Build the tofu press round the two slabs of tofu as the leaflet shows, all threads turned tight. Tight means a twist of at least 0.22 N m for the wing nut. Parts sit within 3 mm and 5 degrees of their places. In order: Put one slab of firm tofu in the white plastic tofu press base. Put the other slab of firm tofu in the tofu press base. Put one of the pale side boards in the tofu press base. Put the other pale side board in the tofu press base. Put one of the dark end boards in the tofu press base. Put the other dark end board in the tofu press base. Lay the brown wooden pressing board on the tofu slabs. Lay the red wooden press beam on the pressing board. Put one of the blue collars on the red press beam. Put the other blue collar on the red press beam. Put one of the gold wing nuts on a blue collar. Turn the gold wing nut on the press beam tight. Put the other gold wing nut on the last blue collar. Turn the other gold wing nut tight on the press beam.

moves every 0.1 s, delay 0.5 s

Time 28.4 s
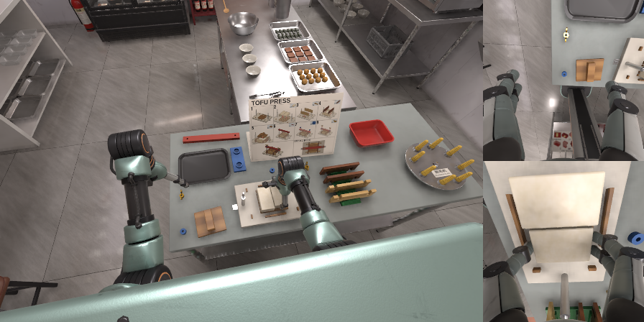C558 R536708335498600499483501599082t500448645i512547646m488547646e551628260 L432658320500600500599500517126t500575645i512426647m488426647e447626247

R500484499
R500489499
R500493499
hold
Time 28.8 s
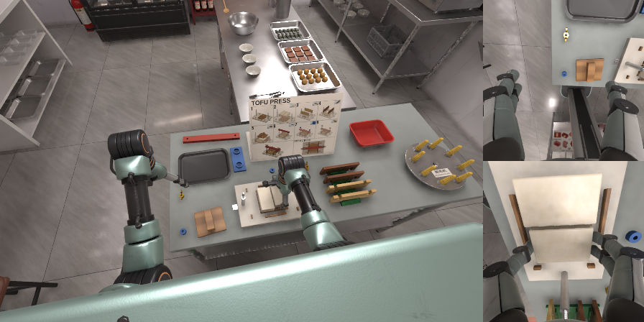C558 R536705335498600499483500599082t500448645i512547646m488547646e551628259 L432658320500600500599500517126t500575645i512426647m488426647e447626247

hold
hold
R500500499
R501503499
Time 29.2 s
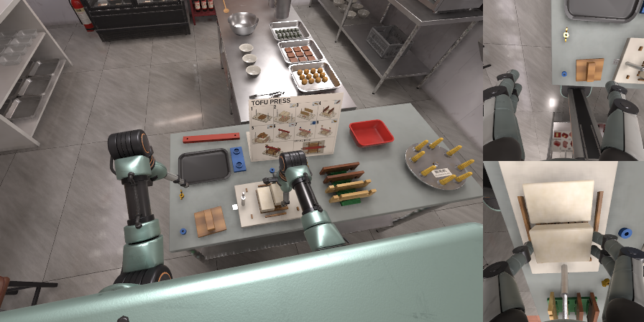C558 R536700335498600499483500599082t500448645i512547646m488547646e551628258 L432658320500600500599500517126t500575645i512426647m488426647e447626247

R501508499
R501512499
R500513499
R500512499
R500508499
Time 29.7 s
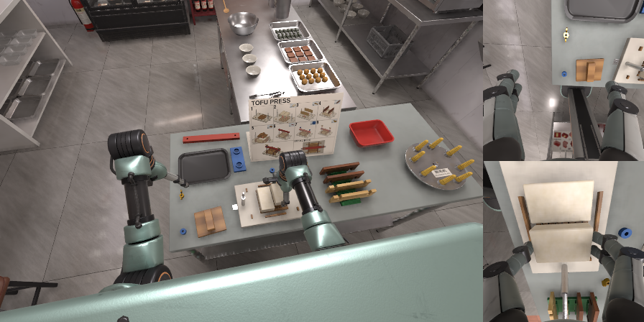C558 R536700335498600499483501599082t500448645i512547646m488547646e551628258 L432658320500600500599500517126t500575645i512426647m488426647e447626247

R500504499
hold
R500499499
hold
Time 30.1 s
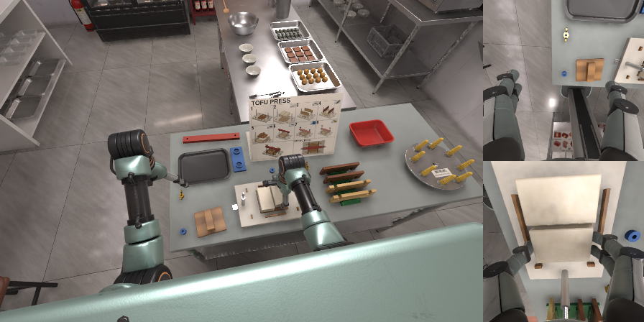C558 R537707335498600499483501599082t500448645i512547646m488547646e551628260 L432658320500600500599500517126t500575645i512426647m488426647e447626247

hold
R500499499t500503500i500498500m500498500
Rt500501500i500500501m500500501
Rt500498500i500502500m500502500
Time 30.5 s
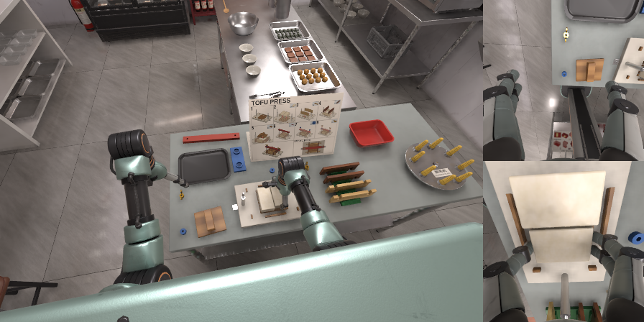C558 R537708335498600499483501599082t500448645i512547646m488547646e551628260 L432658320500600500599500517126t500575645i512426647m488426647e447626247

Rt500497500i500503500m500503500
Rt500496500i500504500m500504500
Rt500493500i500509500m500509500
Rt500487500i500515500m500515500
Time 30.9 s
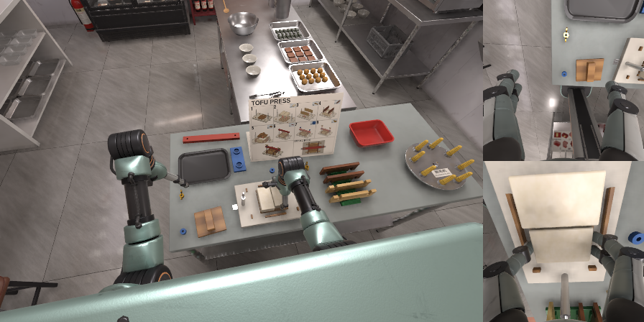C558 R537708335498600499483500599085t500446645i512549647m488549647e551628260 L432658320500600500599500517126t500575645i512426647m488426647e447626247

Rt500491500m500513500
Rt500494500
hold
hold
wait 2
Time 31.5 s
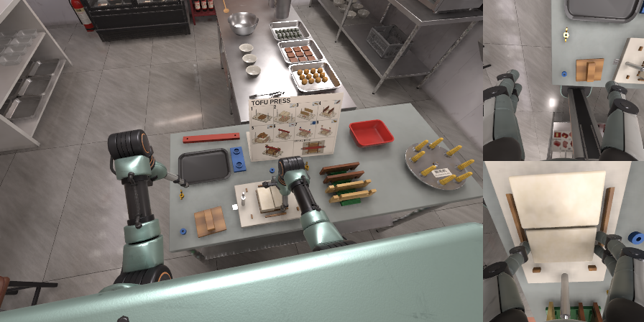C558 R537708335498600499483500599101t500439645i512557647m488557647e551628260 L432658320500600500599500517126t500575645i512426647m488426647e447626247

hold
R500495499
R500488499
R500483499
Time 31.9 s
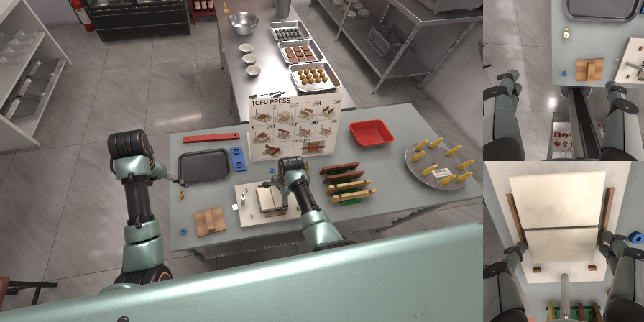C558 R537708335498600499483501599115t500433645i512565647m488565647e551628260 L432658320500600500599500517126t500575645i512426647m488426647e447626247

R499481499
R499485499
hold
R500498499
hold
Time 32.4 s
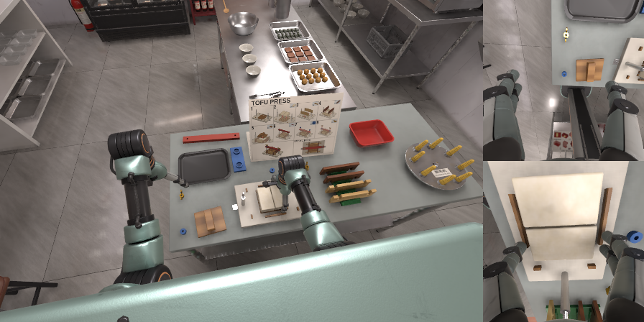C558 R537705335498600499483500599115t500433645i512565647m488565647e551628259 L432658320500600500599500517126t500575645i512426647m488426647e447626247

hold
R500493499t500510500i500492500m500492500
R501486499t500514500i500488500m500489500
R501476499i500488500m500489500
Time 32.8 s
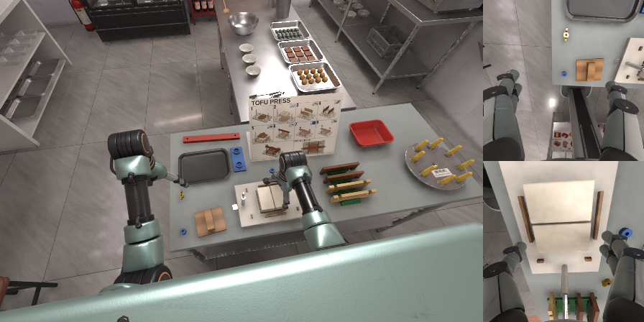C558 R536700335498600499483500599115t500433645i512565647m488565647e551628258 L432658320500600500599500517126t500575645i512426647m488426647e447626247

R503468499t500507500i500488500m500489500
R511466501t500504500i500488500m500489500
R521468503t500503500i500488500m500489500
R534475505t500505500i500488500m500489500
R544484506t500508500i500488500m500488500 L501499499
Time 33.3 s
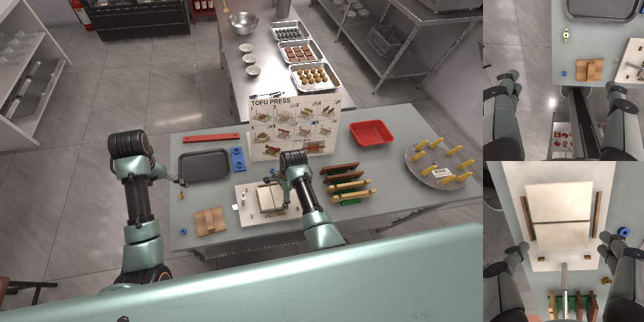C558 R537696335498600499483501599096t500443645i512557647m488557647e551628257 L432658320500600500599500517126t500575645i512426647m488426647e447626247

R551488507t500509500i500488500m500488500
R552491508500500500500t500509500i500488500m500488500
R554494508t500509500i500488500m500488500
R553498508t500511500i500495500m500488500
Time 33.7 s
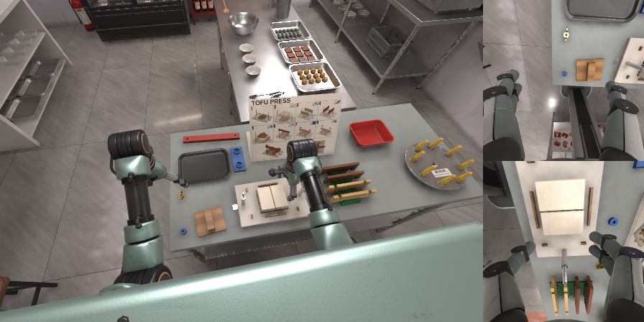C558 R541684336498600500483500599080t500448646i512545647m488546647e556628258 L432658320500600500599500517126t500575645i512426647m488426647e447626247

R551505507t500512500i500495500m500494500
R549511507501500499500t500512500i500496500m500495500
R549515507t500505500i500499500m500499500
R549518507t500503499i500495499m500495499
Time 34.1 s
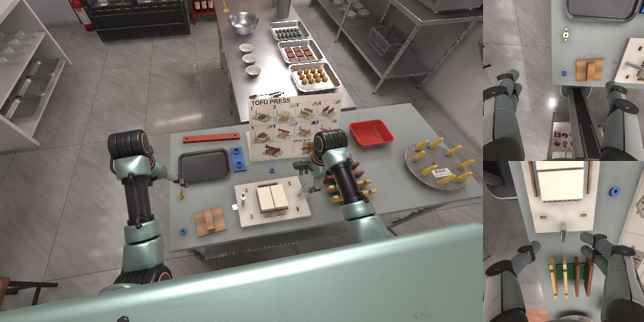C558 R562678339499600499483500599058t500457646i512531647m488533647e576625261 L432658320500600500599500517126t500575645i512426647m488426647e447626247

R548520507t500503500i500499500m500499500
R544519506i500498499m500498499
R536517504t500505499i500497499m500497499
R526514503t500501500i500500501m500501500
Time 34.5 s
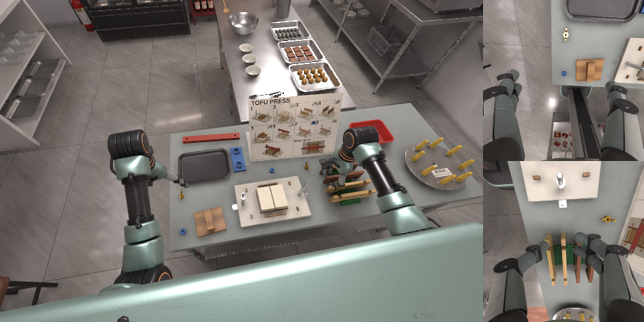C558 R585681343499600499483500599036t500470646i512524647m488523647e593617264 L432658320500600500599500517126t500575645i512426647m488426647e447626247

R514509501t500503499i500498500m500499500
R505505500t500501501i500502501m500502501
R500502499
hold
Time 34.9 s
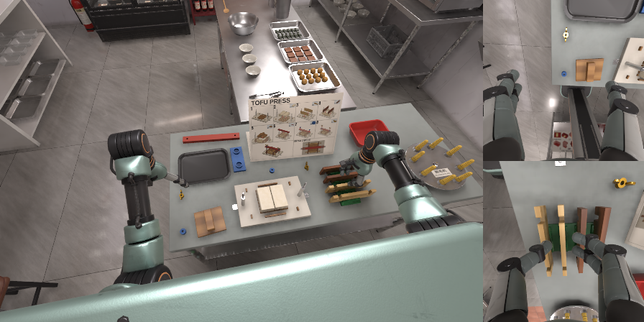C558 R606690347499600500483500599029t500474645i512521646m488521646e598612270 L432658320500600500599500517126t500575645i512426647m488426647e447626247

Ri500501500m500501500
hold
R499500499t500501500i500499500m500499500
R499503498t500504499i500497499m500497499
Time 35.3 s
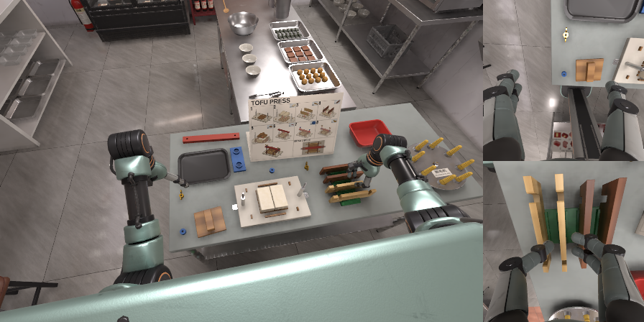C558 R614695348499600500483500599025t500477645i512520646m488520646e597610274 L432658320500600500599500517126t500575645i512426647m488426647e447626247

R499507498500500499500t500503500i500497500m500497500
R499514498t500504499i500497499m500498499
R499519498t500500501i500501500m500501500
R499517498t500499500i500499500m500500501
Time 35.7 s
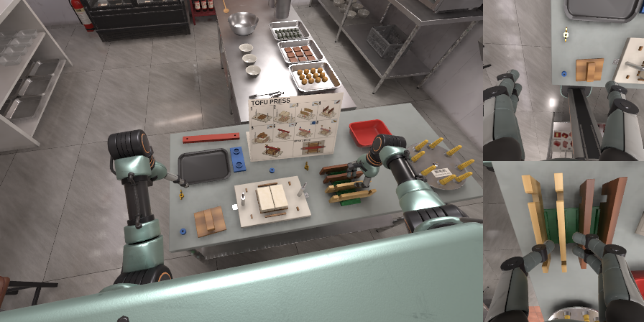C558 R614695348499600500483500599027t500477646i512521647m488521647e597610274 L432658320500600500599500517126t500575645i512426647m488426647e447626247

R498511499t500499500
R499505499
Rm500499500
hold
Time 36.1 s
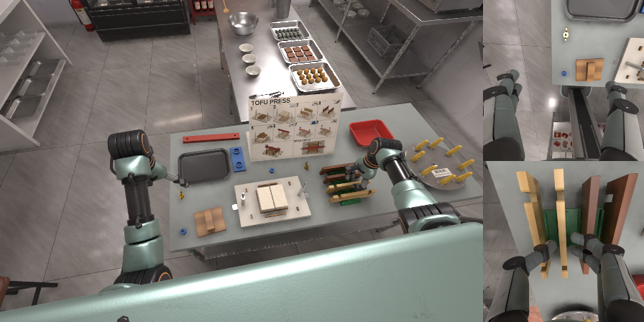C558 R614702347500600500483500599020t500481645i512518646m488519646e594611277 L432658320500600500599500517126t500575645i512426647m488426647e447626247

Rm500500499
Rt500504500i500496500m500495499
Rt500505500m500494500
Ri500496500m500495500
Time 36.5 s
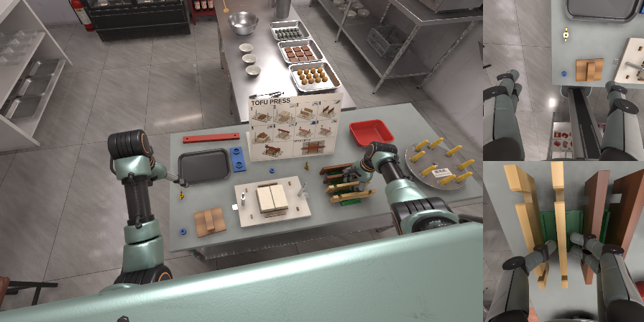C558 R614705347500600500483500599021t500480645i512518646m488519647e592611279 L432658320500600500599500517126t500575645i512426647m488426647e447626247

Rt500505500i500495500m500496500
Rt500505500m500495500
Rt500502500i500495500m500495500
Rt500504499i500498499m500497499
Rt500512494i500492496m500492496
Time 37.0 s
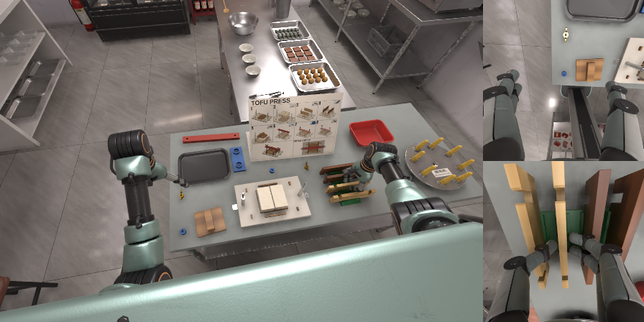C558 R614705347500600500483500599014t500484645i512515646m488514647e592611279 L432658320500600500599500517126t500575645i512426647m488426647e447626247

Rt500520490i500487494m500487493
Rt500521489i500485493m500485493
Ri500484493m500484493
R499496499
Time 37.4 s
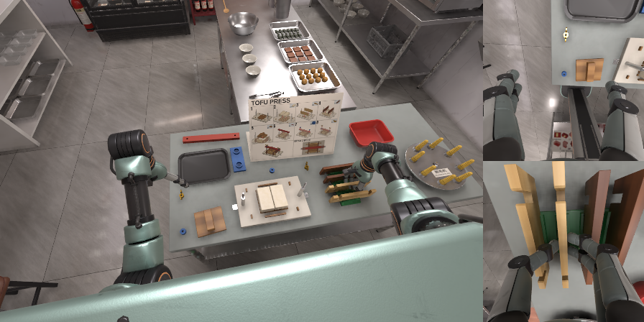C558 R614705347500600500483500599009t500486646i512512647m488512647e592611279 L432657320500600500599500517126t500575645i512426647m488426647e447626247

R499493499
R499487498
R499481498
R495473500
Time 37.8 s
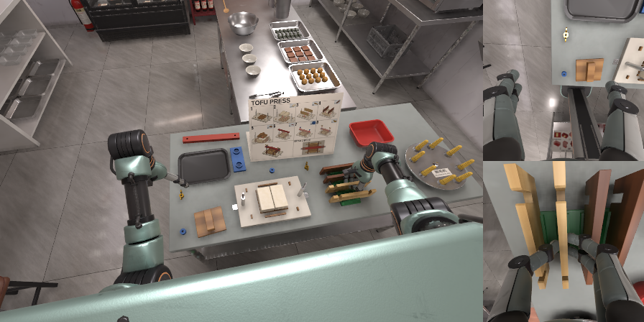C558 R614705347500600500483500599006t500488645i512511646m488511646e592611279 L432658320500600500599500517126t500575645i512426647m488426647e447626247

R489468502
R478469505
R466474509
R455480512
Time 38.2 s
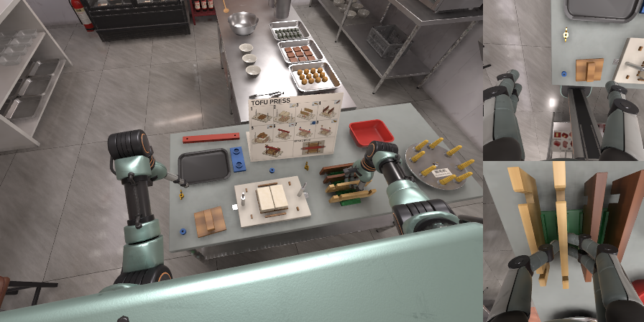C558 R614702347500600500483500599006t500488645i512511646m488511646e595611276 L432658320500600500599500517126t500575645i512426647m488426647e447626247

R449482515
R448485514
R447486514
R447489510
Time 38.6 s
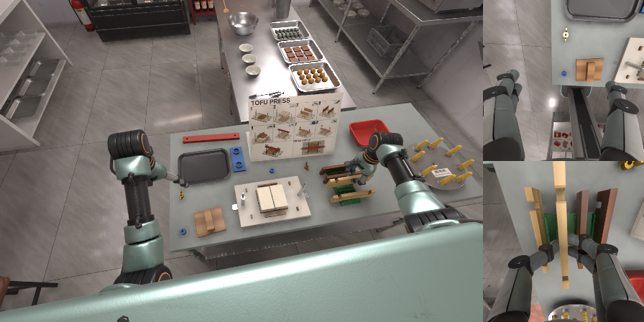C558 R609691349500600500483500599006t500488645i512511646m488511646e597611273 L431657320500600500599500517126t500575645i512426647m488426647e447626247

R448493505
R448499498
R447505492
R446509487
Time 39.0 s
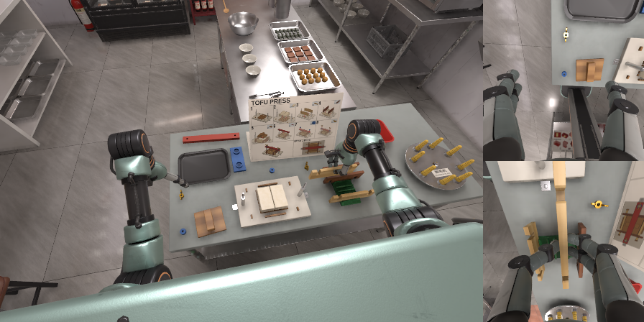C558 R588683355500600500483500599006t500488645i512511646m488511646e587616276 L432658320500600500599500517126t500575645i512426647m488426647e447626247

R447511485
R447513484
R449513485
R457512487
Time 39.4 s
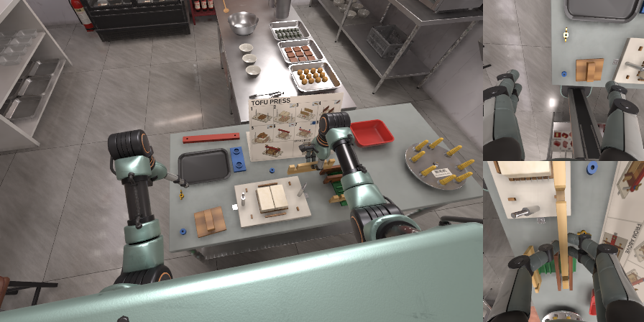C558 R565681358500600500483500599006t500488645i512511646m488511646e572620278 L432658320500600500599500517126t500575645i512426647m488426647e447626247

R467511490
R481508494
R491505497
R498502498
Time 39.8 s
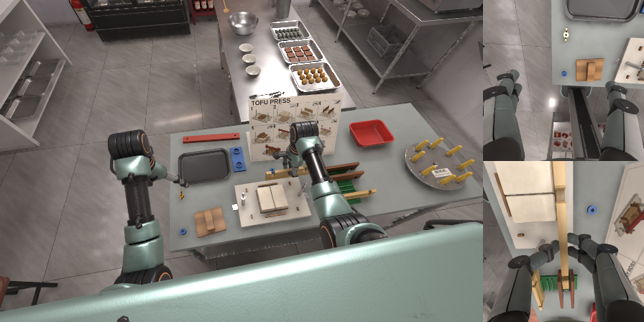C558 R539687352500600500483500599006t500488645i512511646m488511646e550625272 L432658320500600500599500517126t500575645i512426647m488426647e447626247

hold
hold
hold
R500501499503499500500
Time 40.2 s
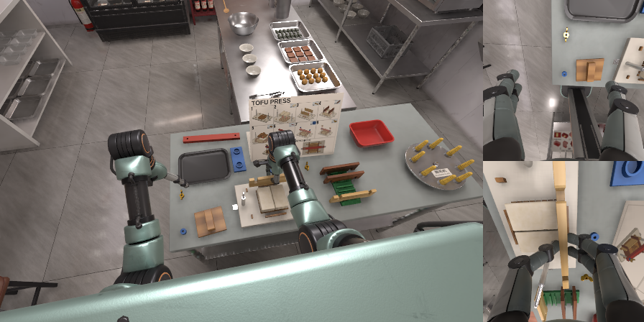C558 R527692348500600500483500599006t500488645i512511646m488511646e543624271 L432658320500600500599500517126t500575645i512426647m488426647e448626247

R500504498505499499500
R499508497503500498500
R499511498502500498500
R500512499501500498500
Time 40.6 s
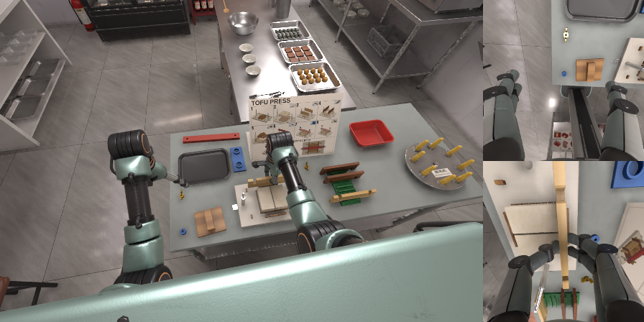C558 R527692348500600500483500599006t500488645i512511646m488511646e543624270 L432658320500600500599500517126t500575645i512426647m488426647e447626247

R501512498
R501508499
R500504499
R498501500
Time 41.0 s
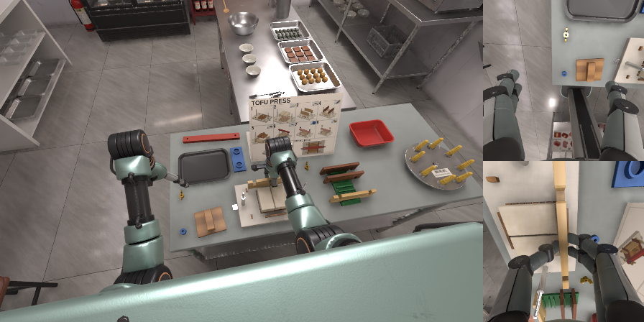C558 R527695348502600504482496598006t500488645i512511646m488511646e542625268 L432658320500600500599500517126t500575645i512426647m488426647e447626247

R497500501
R499501501500500501500
R500503500500500502500
R502505499500500503500
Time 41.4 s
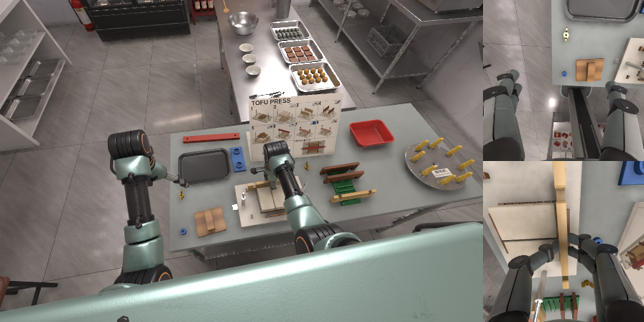C558 R527700348503600505482496598006t500488645i512511646m488511646e542625269 L432658320500600500599500517126t500575645i512426647m488426647e447626247

R503504498500500504500
R503502498
hold
R500499499
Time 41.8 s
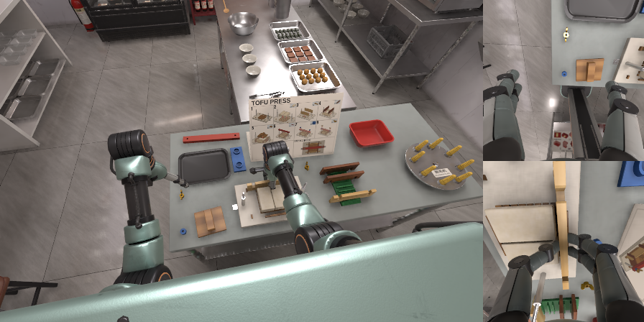C558 R526701348503600505482496598006t500488645i512511646m488511646e542624270 L432658320500600500599500517126t500575645i512426647m488426647e447626247

hold
Rt500514493i500488495m500487494
Rt500505498i500496498m500496498
Rt500499500i500501500m500501500
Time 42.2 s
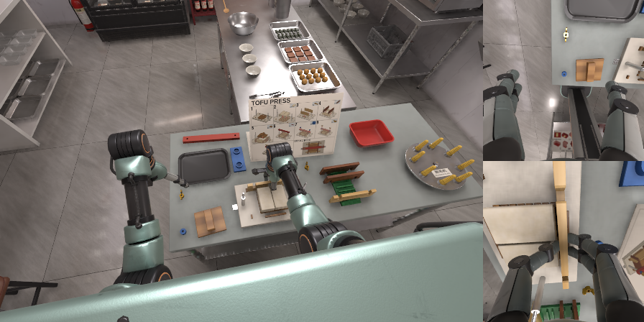C558 R527703348499600505482495598006t500488645i512511646m488511646e544625270 L432658320500600500599500517126t500575645i512426647m488426647e447626247

Rt500498500i500502500m500502500
Rt500497500i500503500m500503500
Rt500496500i500504500m500504500
Rt500492500i500508500m500508500
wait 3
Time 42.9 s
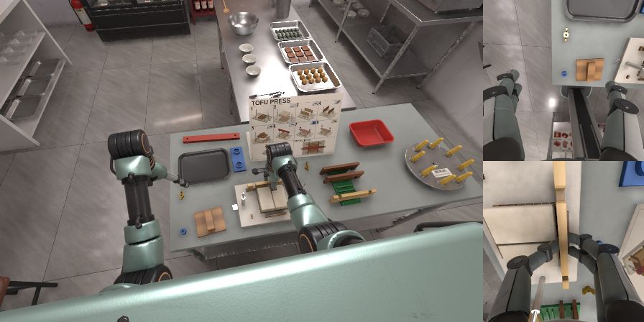C558 R527703348499600504482495598010t500486645i512513646m488513646e544625270 L432658320500600500599500517126t500575645i512426647m488426647e447626247

hold
R501493499
R502486499
R508479500
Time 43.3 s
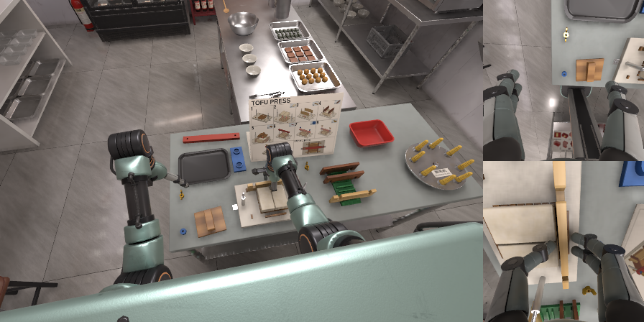C558 R527703348499600504482495598025t500478645i512520646m488520646e544625270 L432658320500600500599500517126t500575645i512426647m488426647e447626247

R517476501499500500500
R530476503
R541479505
R550482507499500500500
R554484507
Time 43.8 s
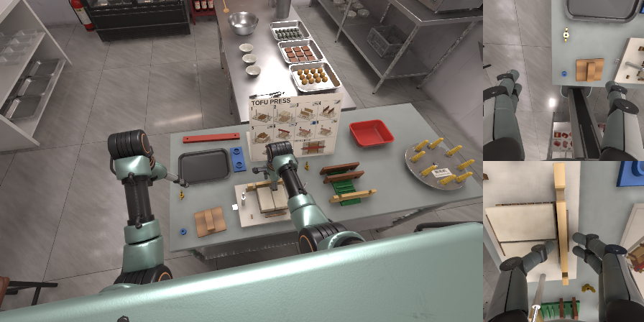C558 R527700348499600505482495598027t500477645i512522646m488521646e544625269 L432658320500600500599500517126t500575645i512426647m488426647e447626247

R554486507
R554487505499500499500
R554490501
R553494496
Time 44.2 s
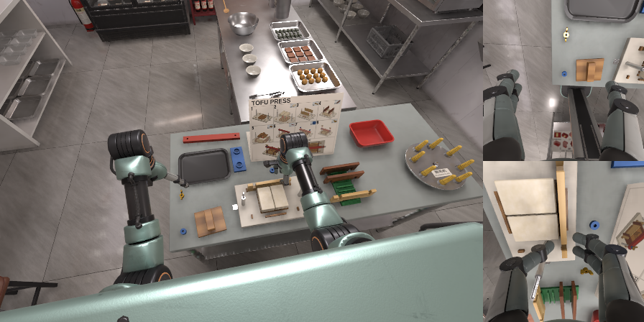C558 R542689350499600504482496598027t500477645i512522646m488521646e558625270 L432658320500600500599500517126t500575645i512426647m488426647e447626247

R553501488499500500500
R551507482
R550510479
R550511478
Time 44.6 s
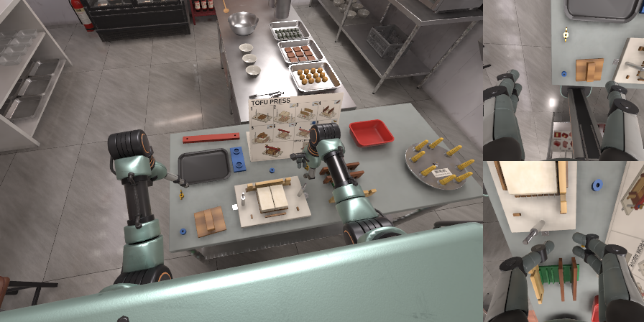C558 R563685353499600502482497598027t500477645i512522646m488521646e571623272 L432658320500600500599500517126t500575645i512426647m488426647e447626247

R548511478499500499500
R547512479
R537512483
R528511486
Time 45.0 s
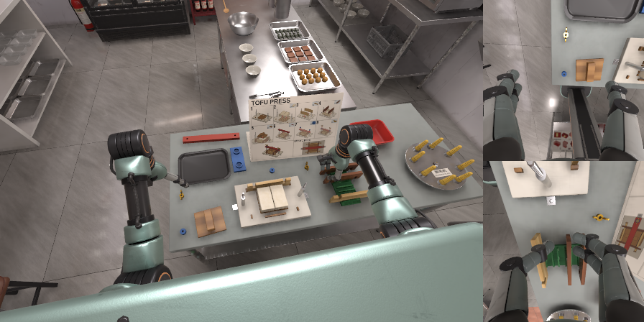C558 R589686348499600501482499598027t500477645i512522646m488521646e593616267 L432657320500600500599500517126t500575645i512426647m488426647e447626247

R516508492
R507505495
hold
hold
